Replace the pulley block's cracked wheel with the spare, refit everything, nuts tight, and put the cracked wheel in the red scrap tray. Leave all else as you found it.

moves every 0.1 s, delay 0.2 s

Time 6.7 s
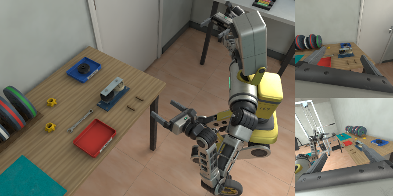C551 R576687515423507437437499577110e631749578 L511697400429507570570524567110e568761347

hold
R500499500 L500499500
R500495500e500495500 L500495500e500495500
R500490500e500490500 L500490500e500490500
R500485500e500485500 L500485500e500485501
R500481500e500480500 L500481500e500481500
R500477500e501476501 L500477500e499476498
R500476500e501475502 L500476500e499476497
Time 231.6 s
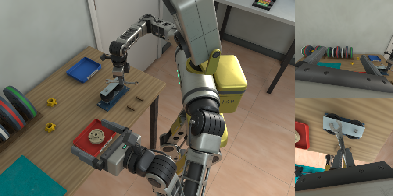C551 R461728464501600500493500600012e496684526 L457641334413507549549524583110e526705297

R474496501499449501500
R474498501500448500500
R474499501500448500500
R474500501500449500500
R474501501500449501500
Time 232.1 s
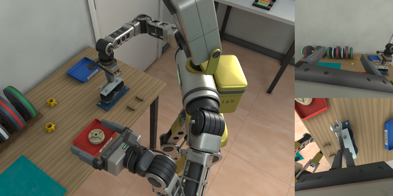C551 R447727465501600500414501550012e489681521 L457641334413507549549524584110e526705298

R474502501500448501500
R474503501500448500500
R475505500499448500500
R475507500499448500500
R475510501500449501500
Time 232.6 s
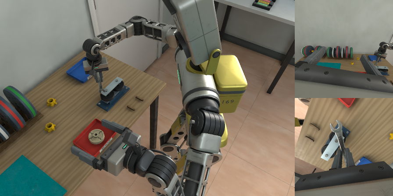C551 R432728465501600500410501457012e483680515 L457641334413507549549524584110e526705298

R475513501500452501500
R480516501500461500500
R486518500500471500500
R492516500500483501500
R497513501500493501500
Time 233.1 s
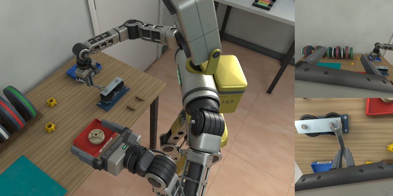C551 R421736465501600500467500406012e478681508 L457641334413507549549524584110e526705298

R500511500
R500509500
R500505500
hold
hold
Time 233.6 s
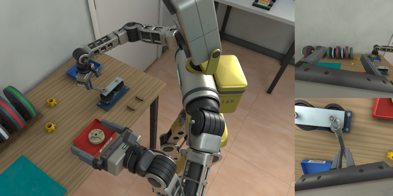C551 R420742466500600500473500404012e479683508 L457641334413507549549524583110e526705298

hold
R502500502500502500500
R504500504500505500500
R506499503
R508499501
R508500499
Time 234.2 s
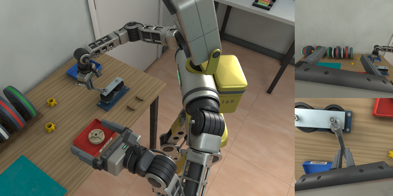C551 R422742467499600500469500405012e480683509 L457640334413507549549524583110e526705298

R507500499
R505500500500500499500
hold
R501500501500501499500
R501500502500503500500
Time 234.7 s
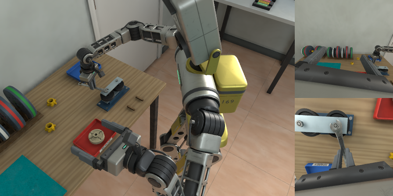C551 R424742467500600500468500405012e481683511 L457641334413507549549524583110e526705298

R501499503500504500500
R502499503500505500500
R503499505500508500500
R504500507500511499500
R505500509500514499500
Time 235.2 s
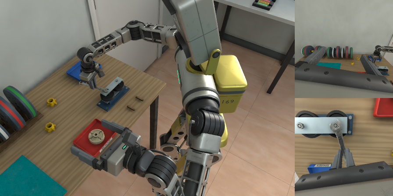C551 R425742468499600500461500408012e482683512 L457641334413507549549524583110e526705298

R506500510500517499500
R508500511501519499500
R509500511501519499500
R510500511500519499500
R511500510500519499500
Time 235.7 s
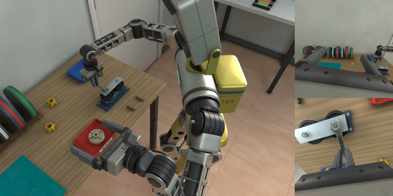C551 R427742473500600500436500423013e485684516 L457641334413507549549524583110e526705298

R512500510501519499500
R512500509501520499500
R513500508501520499500
R514500507500520498500
R515500506500520498500
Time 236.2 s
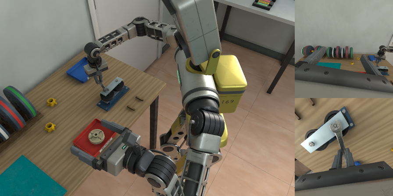C551 R432742477499600500414499449013e490684521 L457641334413507549549524583110e526705298

R515500506500520498500
R516500505500519498500
R517500504500520498500
R517500502500520498500
R518500501500520497500
